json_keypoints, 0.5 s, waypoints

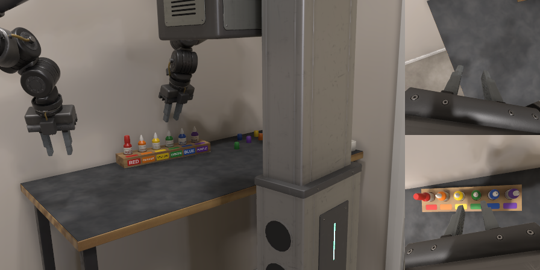R 561 -181 147, 41 -1 -91, -4 -100 -1, 32. L 450 274 148, 29 -24 -93, -63 -78 0, 38. Base. Camera -593 719 425, 72 -65 -23, -68 -74 -4
{"right": {"points": [512.3, -179.9, 256.7, 562.5, -154.9, 147.4, 560.4, -207.3, 147.1]}, "left": {"points": [415.6, 302.1, 259.3, 431.9, 251.4, 148.0, 468.3, 296.2, 147.9]}, "base": [0.0, 0.0, 0.000]}

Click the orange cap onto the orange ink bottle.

{"right": {"points": [472.7, -360.5, 243.7, 526.5, -345.0, 134.4, 515.2, -396.2, 134.1]}, "left": {"points": [415.5, 302.1, 259.1, 431.7, 251.4, 147.7, 468.2, 296.3, 147.6]}}
